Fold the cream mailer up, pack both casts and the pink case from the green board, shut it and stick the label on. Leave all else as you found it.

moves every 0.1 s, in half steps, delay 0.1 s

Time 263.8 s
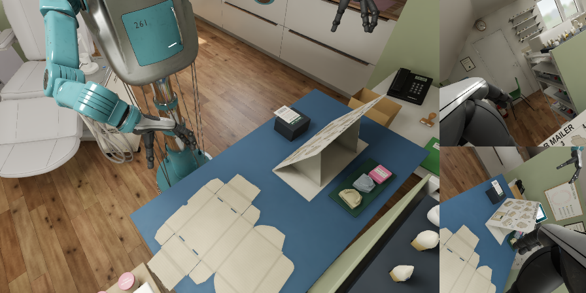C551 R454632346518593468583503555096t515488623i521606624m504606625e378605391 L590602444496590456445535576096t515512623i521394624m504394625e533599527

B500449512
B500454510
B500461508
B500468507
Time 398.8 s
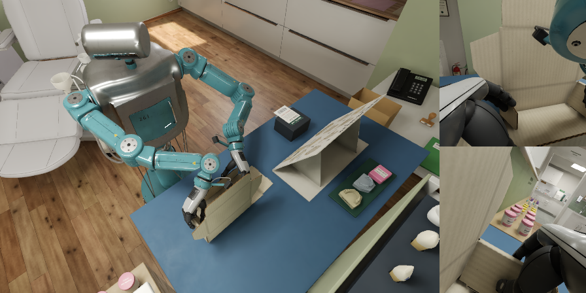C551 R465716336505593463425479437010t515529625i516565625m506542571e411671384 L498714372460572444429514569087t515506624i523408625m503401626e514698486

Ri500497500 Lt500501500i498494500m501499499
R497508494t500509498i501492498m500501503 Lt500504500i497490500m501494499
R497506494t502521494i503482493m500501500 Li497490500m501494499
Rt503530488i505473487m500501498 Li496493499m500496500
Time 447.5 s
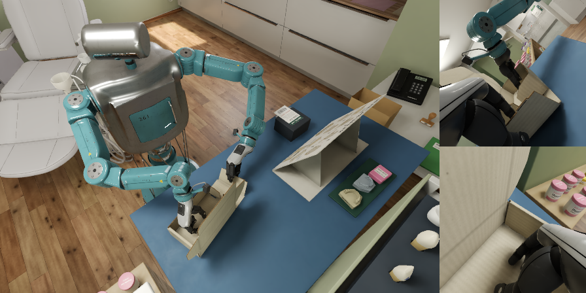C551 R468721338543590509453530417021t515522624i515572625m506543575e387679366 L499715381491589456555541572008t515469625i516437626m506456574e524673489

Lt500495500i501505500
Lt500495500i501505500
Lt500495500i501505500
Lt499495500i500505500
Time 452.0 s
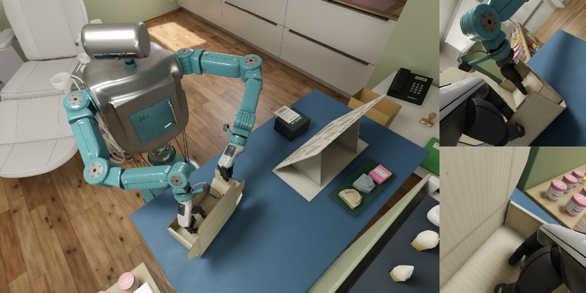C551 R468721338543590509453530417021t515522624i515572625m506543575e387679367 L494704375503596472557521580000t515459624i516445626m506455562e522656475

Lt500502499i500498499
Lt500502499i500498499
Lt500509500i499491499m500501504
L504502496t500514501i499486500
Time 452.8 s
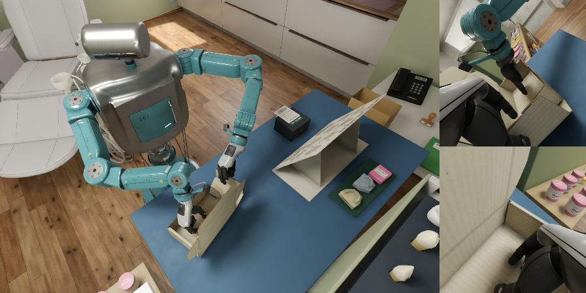C551 R468721338543590509453530417021t515522624i515572625m506543575e387679367 L494704374503596472557521580026t515481624i515424625m506456570e522656475

Li500498500m500500504
hold
hold
hold
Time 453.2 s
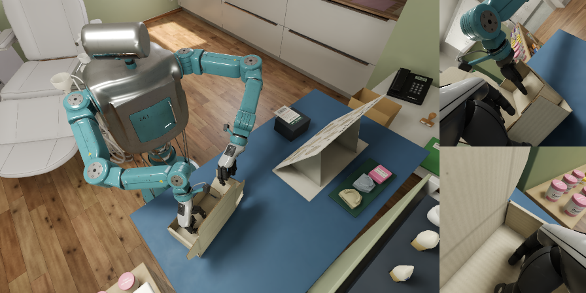C551 R468721338543590509453530417021t515522624i515572625m506543575e387679367 L494704374503596472557521580033t515486624i515421625m506456574e522656475

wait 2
Ri498514501
hold
L502492500
L501474506
L501462512498500502500
L506464513
L516476520495502505500
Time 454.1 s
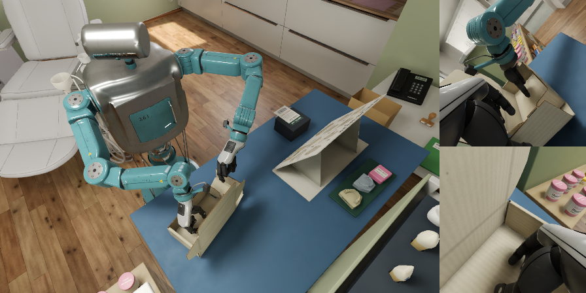C551 R468721338543590509453530417021t515522624i515572625m506543575e387679367 L494698377502596471556522580033t515486624i515421625m506456574e523654478

L528494531489504507500
Ri497514501 L541510539485504512500
L545518543483504512500
L536518534485502510500
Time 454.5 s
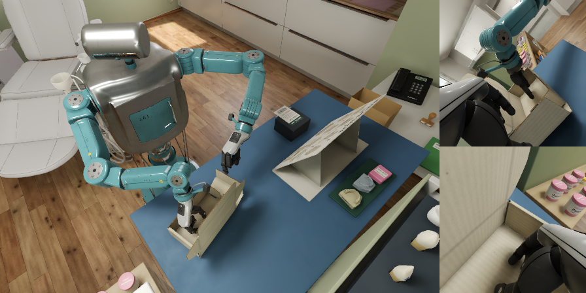C551 R468721338543590509453530417021t515522624i515572625m506543575e387679366 L500696384496593463557532576033t515486624i515421625m506456574e526660490

L520510514
hold
hold
L502504498
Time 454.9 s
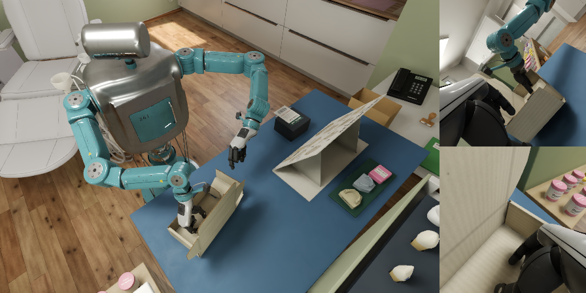C551 R468721338543590509454530417021t515522624i515572625m506543575e387678367 L503698387493591458556538574033t515486624i515421625m506456574e526663494

L500516496495502505500
L497540492482506514500
Ri498513500 L495560489472508519500
L495566489470506520500e483590510
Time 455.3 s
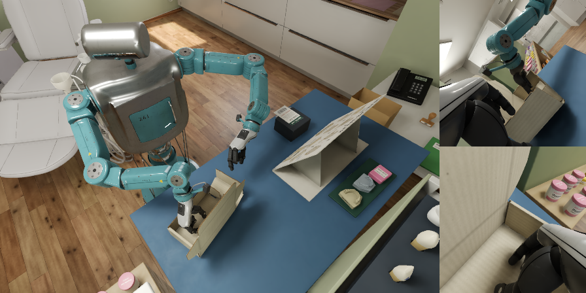C551 R468721338543590509454530417021t515522624i515572625m506543575e387678367 L502702386486586451555547568033t515486624i515421625m506456574e525673495

L492554483472504519500e478584501
R500530504i498513501 L485534474476504517500e474576487
L478516464479504513500e473566475
L473500459485504510500e476548467
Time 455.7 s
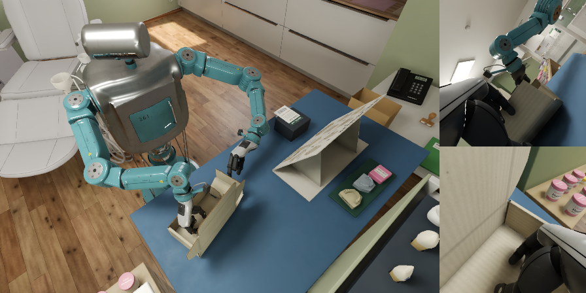C551 R468722338543590509453530417021t515522624i515572625m506543575e388679367 L499711382474573437550566556032t515486624i515421625m506456574e520689493

Ri498513502 L471492455491502507500e481528462
L468490451494500503500e487508459
L468492451498500500500
L466498452
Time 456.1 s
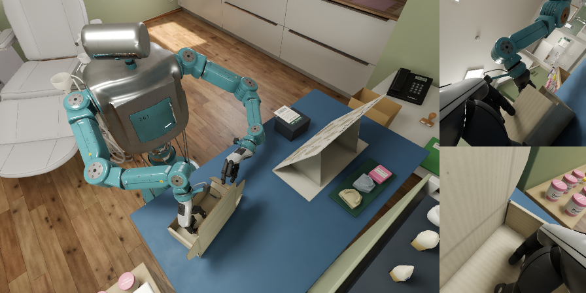C551 R468721338543590509453530417021t515522624i515572625m506543575e388678367 L492709373470567432548572550032t515486624i515421625m506456574e517692485

L468510453
Ri498512501 L471520455
L480522466
L490514481t501498500
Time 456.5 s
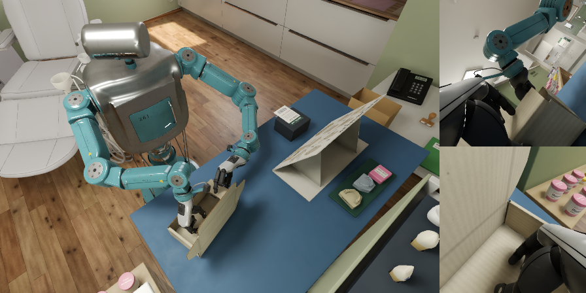C551 R468721338543590509453530417021t515522624i515572625m506543575e388678367 L486710364470568433549572550034t514487624i515421625m506456574e514694477

Lt501497501
hold
hold
hold
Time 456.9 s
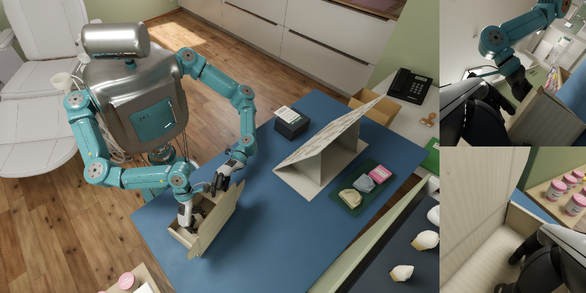C551 R468721338543590509453530417021t515522624i515572625m506543575e388678367 L485711363471568433549571550033t514486625i515421625m506456574e513694476

hold
L502508496504500498500t501500499i501505500
L501512494508498497500
L501514494509498495500t501497499i501503500
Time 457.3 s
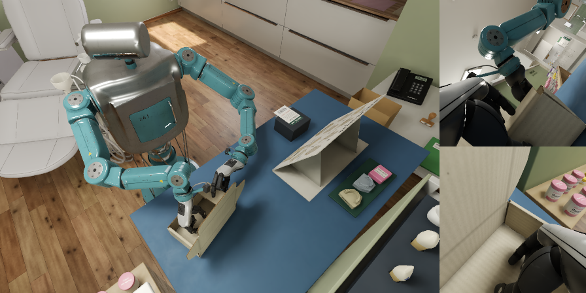C551 R468721338543590509453530417021t515522624i515572625m506543575e388678367 L485712363471569434549570552032t515486624i515422625m506456574e514692476

L502516496509498495500t501492500i500504500m500500498
L502514496509498495500i500503500m500500497
Ri498512501 L504514496509498493500t500492500i500505500m500500497
L504514496511498493500i500506499m500500498
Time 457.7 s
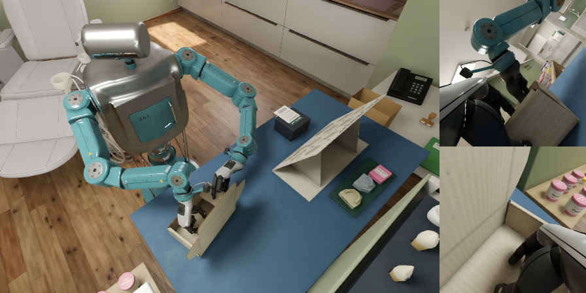C551 R468721338543590509453530417021t515522624i515572625m506543575e388678367 L485714363475574438551564557026t515481624i515425625m506456572e515688475

L502516496511498495500m500500498
Lt501495500i500507499
L504506496502500498500
hold
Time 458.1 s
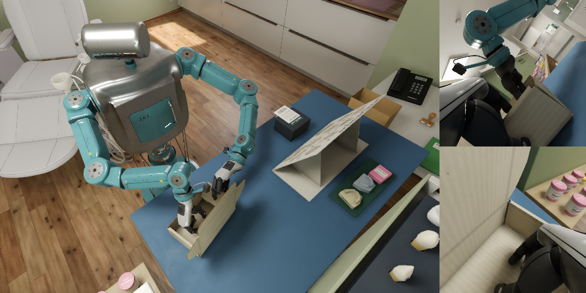C551 R468721338543590509453530417021t515522624i515572625m506543575e388678367 L485716363479579442553559561021t515478624i515429625m506456569e517685474

Ri498511501 L502506496t501496499
L502508496m500500499
L502512496m500500498
L502516496m500500497
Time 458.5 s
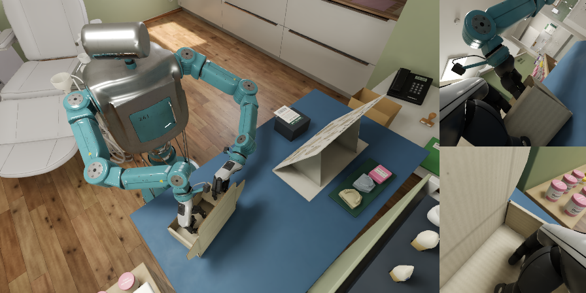C551 R468721338543590509453530417021t515522624i515572625m506543575e388678367 L485716363479579442553559561020t515477624i515429625m506456569e516685474

L502522496m500500497
L502526496502500500500t501498500
L501528494510498497500t501499500i500504499
L499530492515496492500
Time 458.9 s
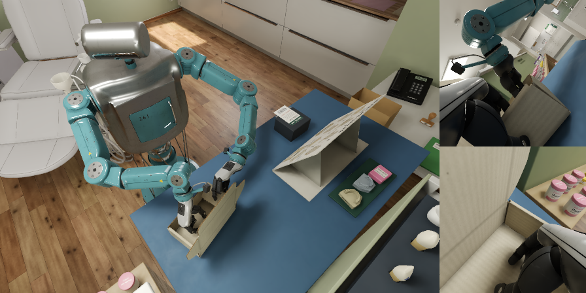C551 R468721338543590509453530417021t515522624i515572625m506543575e388679367 L485716363480579442553559561019t515476623i515428625m506455565e516685473

Ri497511501 L499532490519496490500i501503500
L499532490521496489500
L499534492521496489500
Ri497510501 L499534492519498490500m500502502
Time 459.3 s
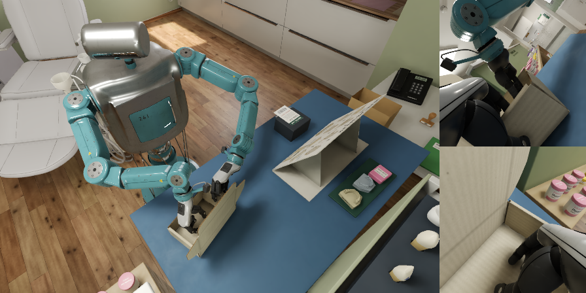C551 R468721338543590509454530417021t515522624i515573626m506543575e388679367 L485717362488586451555547569019t515476623i516431625m506454564e518674469

L499534492519498492500t501500500i500499500m500502503
L499534492519496492500t500501500i499498500m500502504
L502536496515498494500i499497500m500502506
L504536500t500501501m500501512
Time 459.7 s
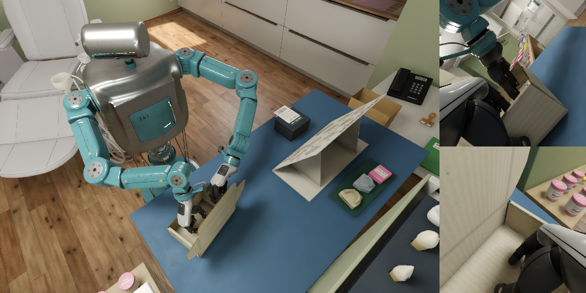C551 R468721338543590509454530417021t515522624i515572626m506543575e388679367 L485718361496592460557535575020t515477624i515430625m506455562e516666464

L504536500m500501514
L503506494500500500500m500501515
Ri497509500 Lm499500515
Lm499498512
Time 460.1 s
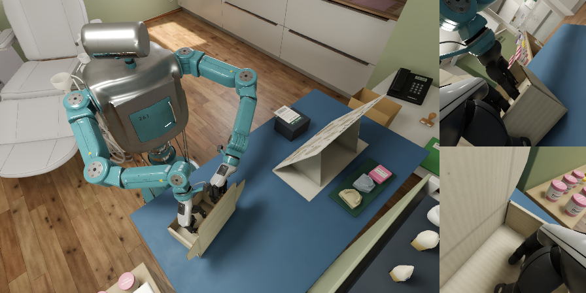C551 R468721338543590508454530417021t515522624i515573626m506543575e388679367 L485717361497592460557534575021t515478624i515428625m507458570e517665464

Lm499498510
hold
L500518496504502502500m500497510
L498516500508502503500
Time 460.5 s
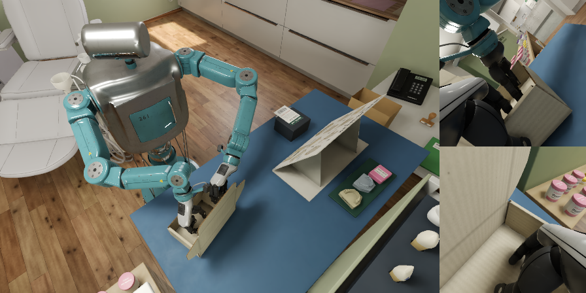C551 R468721338543590509454530417021t515522624i515572625m506543575e388679367 L485717361497592460557535575020t515478625i515428625m506458573e517665464

L496516502510502503500m500496509
L496516498508502503500
Ri498509501 Li500501501
hold
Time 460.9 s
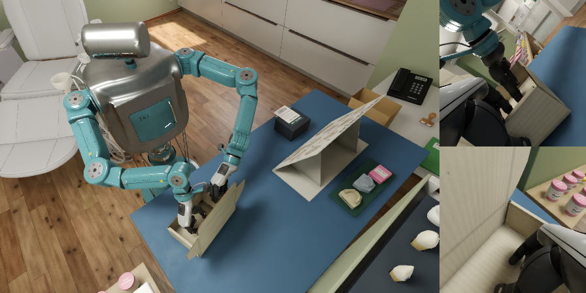C551 R468721338543590509453530417021t515522624i515572625m506543575e388679367 L485716362495593464557533576021t515478625i515427625m506457576e517665464

Li500501500m500497506
Lm500498505
hold
Ri498509502 Lm499498504
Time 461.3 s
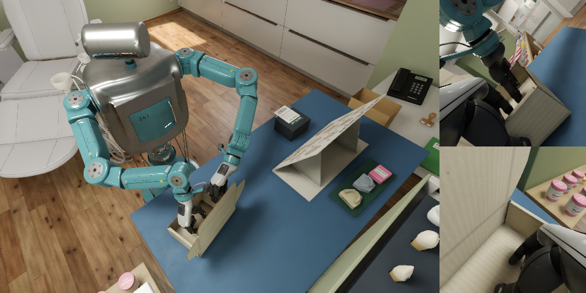C551 R468721338543590509453530417021t515522624i515572625m506543575e388679367 L485716362495593464557533576021t515478625i515428625m507456576e517665464

hold
L498522498m499499503
L498526498
L498530498
L498532498m500500504
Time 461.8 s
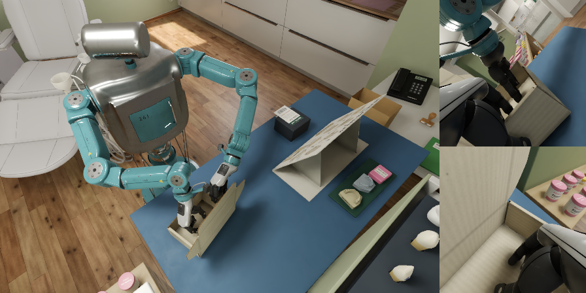C551 R468721338543590509453530417021t515522624i515571626m506543574e387678367 L485717362495593463557533576021t515478625i515429625m506455574e517665464

Ri498510500 L498534500
L498534500m500501505
L498534500m500501505
L498536502m500502505
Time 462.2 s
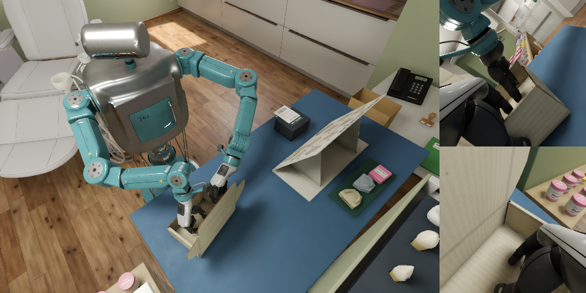C551 R468721338543590509453530417021t515522624i515572625m506543575e387679367 L485717361495593463557533575021t515478625i515429625m506455573e516666464

hold
hold
R500532504 L501534506t501495500i500504500m500501503
Ri497511501 L503534510m500501502
L506532513t500495500i500504500
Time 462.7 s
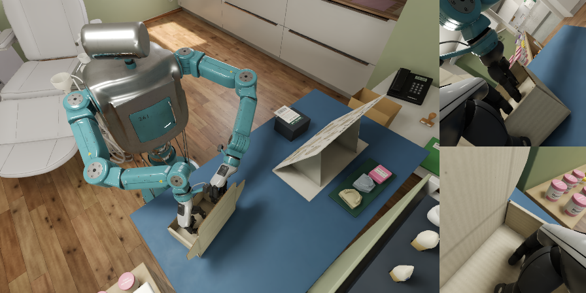C551 R467722338543590509454530417020t515522624i515571625m506543575e387679367 L485717361495593463557533575018t515476625i515431625m506455572e516665464

L506532515t500501500i500504500m500501502
L506530515t500501500i500504500
L506530517t500494499i500505499
Ri497512502 Lt501482495i502515495m500502500
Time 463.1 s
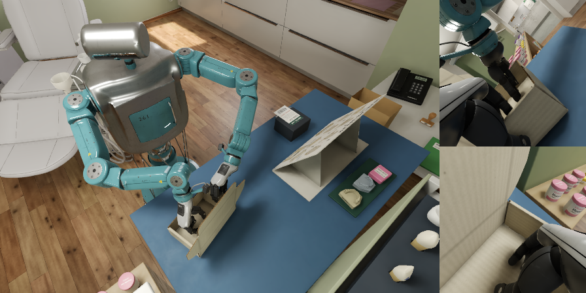C551 R467722338543590509454530417020t515522624i515571625m506543575e387679367 L485717363495593463557533575017t515475625i515433626m506454573e517665465

Ri497513502 L507530511t503472491i504525491m500501498
L507524507t503474490i504525490m500500498
L504516504i504525489m500500498
Ri497514501 L504510504i505526489m500500497
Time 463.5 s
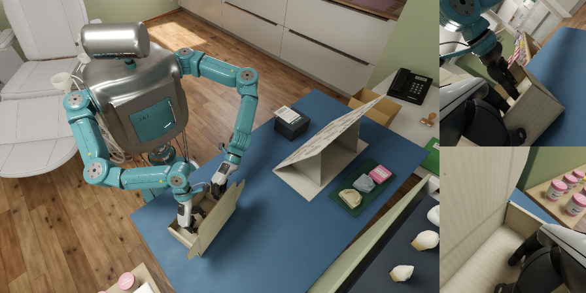C551 R468721338543590509454530417020t515522624i515570626m506543574e387679366 L486717364495593464557532576004t515464622i516437624m506453570e518665466

R503532506 L504504502
Ri497515501 Lt502480492m500500497
L504504502m500500497
Ri498516501
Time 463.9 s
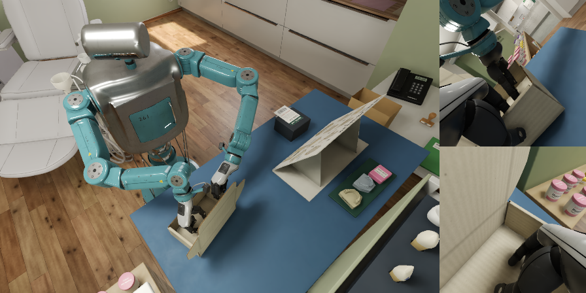C551 R468721338543590509453530417020t515522624i515570626m506543574e388679367 L486717364495593464557532576003t515464622i516439624m506453566e518665466

hold
Lm500501498
R500532504i498516500
Lt503481492i504522491
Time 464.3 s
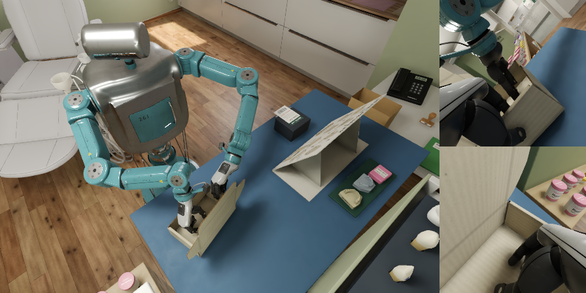C551 R468721338543590509453530417020t515522624i515571625m506543575e388679367 L486717364495593464557532576002t515464622i516439624m506454564e518665466

Ri498516500 L502510502t503484494i504520493m500501499
Ri498516501 L502516502t502486494i503518493
Ri498516501 L502522502t502487495i503517494
L502528502t502489496i502516494
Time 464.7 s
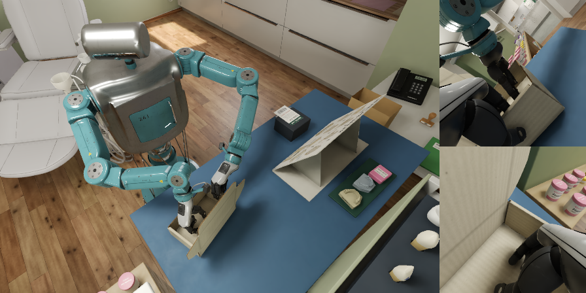C551 R468722339543590509454530417021t515522624i515572625m506543575e388679367 L486718364495593464557533575002t515464622i515438624m506455563e518666466

L504532502
Ri498516502 L504536502t502490497i503515495
R500532502 L502540502t502489496i502515495
L502544502
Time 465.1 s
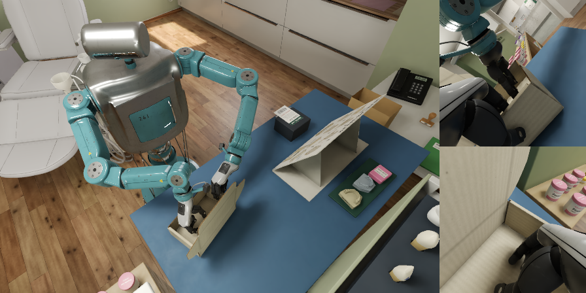C551 R468721339543590509454530417021t515522624i516573626m506543575e388679367 L486718364495592462557534575002t515463622i516438624m506455563e518667467

Ri497515501 L502546502t502490497
Li503514495
L502548502
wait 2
Ri496514500 L502538502508502499500t502487495i502517494
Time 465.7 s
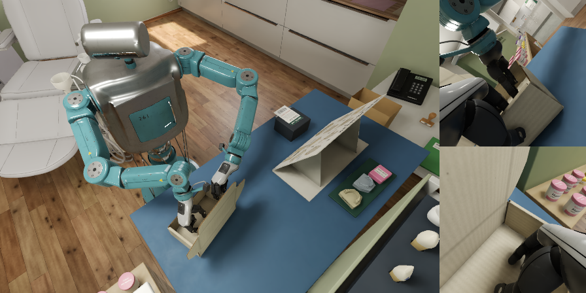C551 R468721339543590509454530417021t515522624i516573626m506543575e388679367 L486718364495592462556534575003t515464622i516438624m506454562e518667467

L502526504t503481492i503523491
L502516504508502499500t503480492i504524490
L502506504t503480492i505525490
L502506504500502502500
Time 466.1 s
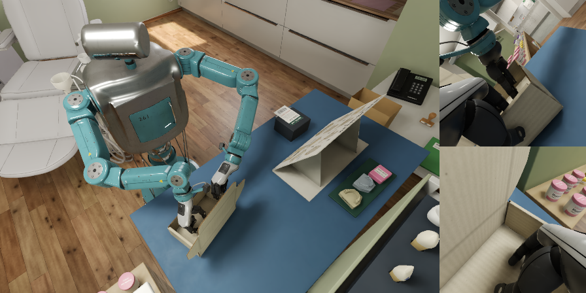C551 R468721338543590509454530417020t515522624i515571625m506543574e387679366 L486718364495593464557532576001t516462622i519437624m506455563e518666466

R500530504 L501508506493504507500
L505508505489502509500
Ri498516501 L505508505489502509500
Ri498516501 L504508504489504509500
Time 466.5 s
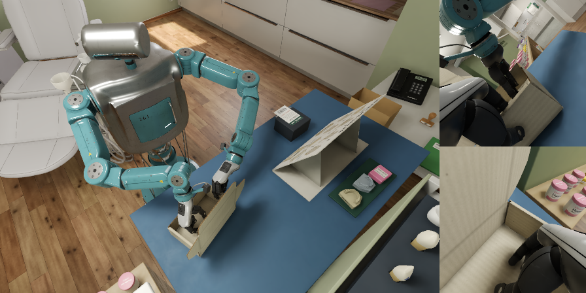C551 R468721338543590509454530417020t515522624i515571625m506543574e388679367 L486718365490590458556540572000t515461622i515437624m506455563e519672470

Ri498517501 L504508504489504509500
L504508504493502507500
hold
hold
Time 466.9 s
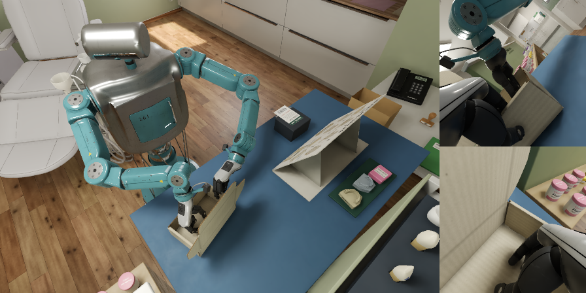C551 R468721339543590509454531417020t515522624i515571625m506543575e388679367 L486718365486587453556546569000t515461621i515437625m506455563e518677472

L502508502500500500500
Ri498517501 L502512500504500498500
L502518496509498495500
L501522494511498493500
L501528494513498490500
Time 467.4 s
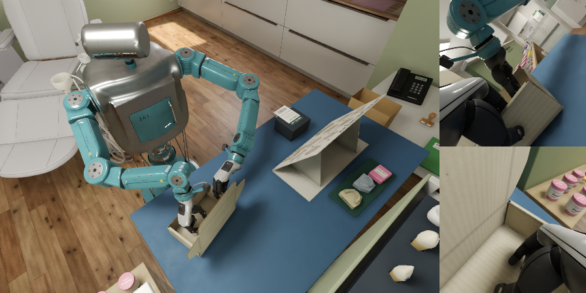C551 R468721339543590509454530417021t515522624i515573626m506543575e388679367 L486718365489589455556543571000t515461621i516437625m506455562e518674470

Ri498516500 L501534492513498490500
R500534500 L501540492515498492500
Ri498515500 L501544494
L504546496
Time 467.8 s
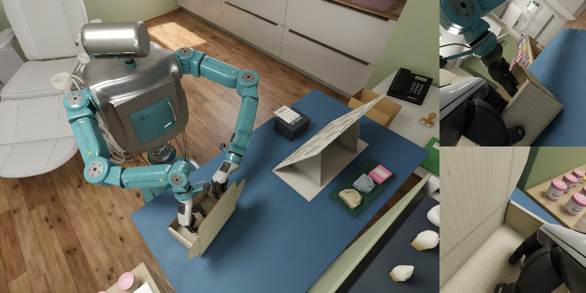C551 R468721339543590509454530417022t515522624i516574626m506543575e388679367 L486718364494591460557536574000t515461622i516438624m506455560e518669468

Ri497514500 L504548496508500499500
Ri497513500
hold
hold
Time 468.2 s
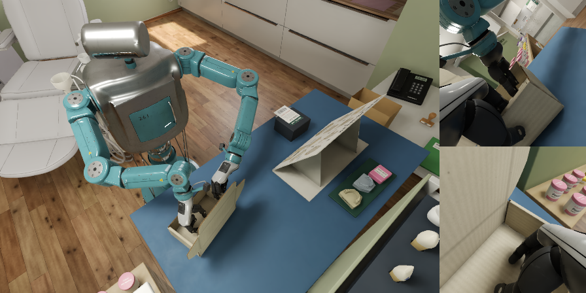C551 R468721339543590509454530417022t515522624i516573625m506543575e388679367 L486718364495591459557536574000t516462622i516438624m506455560e518669468

R500534498i497512501
hold
Ri496512501
hold
Rt500503500i498506501
R496526502508500501500t500505500i499498501
R495518507512500501500t500505500i499497501
R500516518518498498500t500505500i499497500
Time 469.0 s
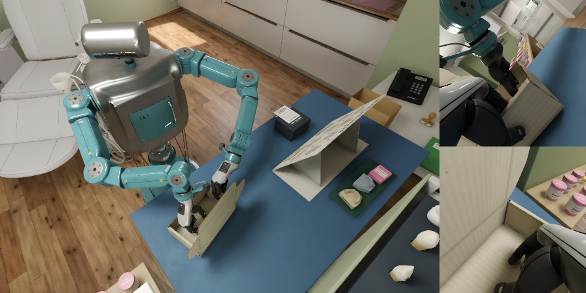C551 R467722339543590509454531417017t515525624i516571625m506543575e387679366 L486718364494591459557536574000t516462622i516439624m506455560e518669468

R509516529524494495500t500504500i499496500
R514516535527494493500t500504500i499496500
R516516534529494492500t500504500
R516514534529492492500t500504500i500498501
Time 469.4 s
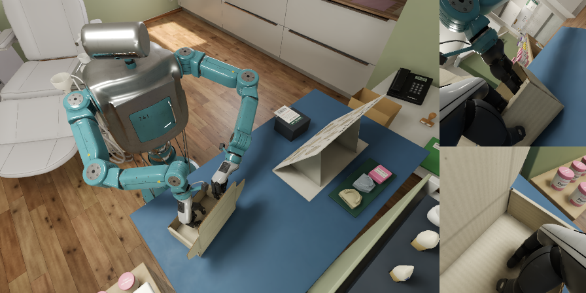C551 R468722346546585524458545421008t515530624i516563624m506543575e386681367 L486718364495591459557536574000t516462622i516439624m506455560e518669468

R516514534527492493500t500504500i500499501
R516514534527492493500t500505500i500499501
R516514532527492493500t500505500i500498501
R516512532527492493500t500505500i500499501
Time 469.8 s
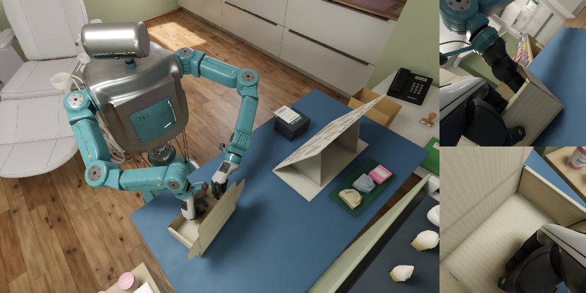C551 R471723355549577541465561429000t515535625i516557624m506543575e387684368 L486718364495591459557536574000t516462622i516439624m506455560e518669468

R516512530525494493500t500505500i500499501
R510510519518496496500t500505500i500498501
Rt500505500i500498501
Ri500497501
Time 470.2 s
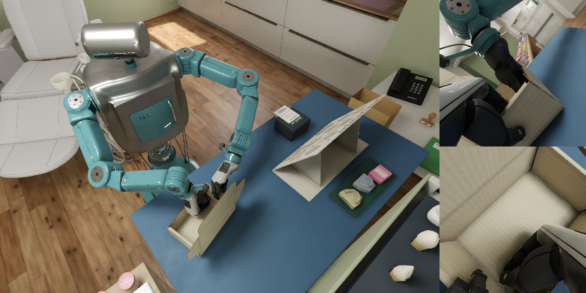C551 R473723361550568553470571437000t515540625i517553625m506543575e387685369 L486718364495591459557536574000t516462622i516439624m506455560e518669468

Rt500506498i500497499m500500498
R504506496t500507498i500496499m500500497
R511504495498500502500t500506498i500498499m500500497 L504538498
R519500494t500504499i500499500m500500499 L502526500510500501500
